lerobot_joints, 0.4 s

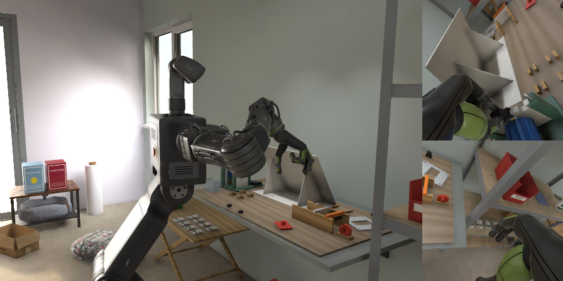R joints 101 86 -70 143 79 -97 72, 335 -321 315, 1 0 -100, 94 -33 1, 67, tips 15 6 124, 24 87 125, 6 87 125, -10 40 66, -21 39 60. L joints 76 71 -83 48 138 -74 -101, 494 537 153, 23 -5 -97, -43 89 -15, 0, tips 16 -37 124, 16 -57 126, 6 -45 63, -10 -43 56, -22 -42 51. Torso joints 423. Base. Camera -242 -1333 571, 28 95 -14, 96 -29 0
{"right_j1.pos": 100.9, "right_j2.pos": 86.2, "right_j3.pos": -70.5, "right_j4.pos": 142.7, "right_j5.pos": 78.5, "right_j6.pos": -97.4, "right_j7.pos": 71.8, "right_grip.pos": 70, "right_thumb_x.pos": 15.1, "right_thumb_y.pos": 5.7, "right_thumb_z.pos": 124.1, "right_index_x.pos": 24.0, "right_index_y.pos": 87.5, "right_index_z.pos": 125.4, "right_middle_x.pos": 6.0, "right_middle_y.pos": 87.5, "right_middle_z.pos": 125.5, "right_ring_x.pos": -9.9, "right_ring_y.pos": 40.2, "right_ring_z.pos": 66.0, "right_little_x.pos": -21.1, "right_little_y.pos": 39.2, "right_little_z.pos": 59.6, "left_j1.pos": 75.5, "left_j2.pos": 70.8, "left_j3.pos": -83.1, "left_j4.pos": 47.7, "left_j5.pos": 138.2, "left_j6.pos": -74.2, "left_j7.pos": -100.7, "left_grip.pos": 0, "left_thumb_x.pos": 16.0, "left_thumb_y.pos": -36.8, "left_thumb_z.pos": 124.4, "left_index_x.pos": 16.4, "left_index_y.pos": -57.4, "left_index_z.pos": 125.6, "left_middle_x.pos": 6.4, "left_middle_y.pos": -44.8, "left_middle_z.pos": 63.1, "left_ring_x.pos": -10.5, "left_ring_y.pos": -42.5, "left_ring_z.pos": 55.7, "left_little_x.pos": -22.1, "left_little_y.pos": -42.4, "left_little_z.pos": 51.0, "t1.pos": 422.6, "forward.pos": 0.0, "left.pos": 0.0, "turn_left.pos": 0.0}

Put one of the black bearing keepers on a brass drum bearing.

{"right_j1.pos": 100.8, "right_j2.pos": 86.1, "right_j3.pos": -70.5, "right_j4.pos": 142.6, "right_j5.pos": 78.5, "right_j6.pos": -97.4, "right_j7.pos": 71.8, "right_grip.pos": 69, "right_thumb_x.pos": 14.8, "right_thumb_y.pos": 5.9, "right_thumb_z.pos": 124.2, "right_index_x.pos": 24.1, "right_index_y.pos": 87.9, "right_index_z.pos": 125.4, "right_middle_x.pos": 6.1, "right_middle_y.pos": 87.4, "right_middle_z.pos": 125.4, "right_ring_x.pos": -10.0, "right_ring_y.pos": 40.2, "right_ring_z.pos": 65.3, "right_little_x.pos": -21.5, "right_little_y.pos": 39.3, "right_little_z.pos": 58.9, "left_j1.pos": 78.1, "left_j2.pos": 71.2, "left_j3.pos": -84.8, "left_j4.pos": 52.4, "left_j5.pos": 130.9, "left_j6.pos": -71.4, "left_j7.pos": -95.3, "left_grip.pos": 0, "left_thumb_x.pos": 17.3, "left_thumb_y.pos": -47.8, "left_thumb_z.pos": 120.7, "left_index_x.pos": 17.4, "left_index_y.pos": -46.8, "left_index_z.pos": 121.8, "left_middle_x.pos": 6.4, "left_middle_y.pos": -44.9, "left_middle_z.pos": 63.0, "left_ring_x.pos": -10.7, "left_ring_y.pos": -42.8, "left_ring_z.pos": 55.4, "left_little_x.pos": -21.7, "left_little_y.pos": -42.3, "left_little_z.pos": 51.0, "t1.pos": 422.5, "forward.pos": 0.1, "left.pos": 0.0, "turn_left.pos": 0.0}
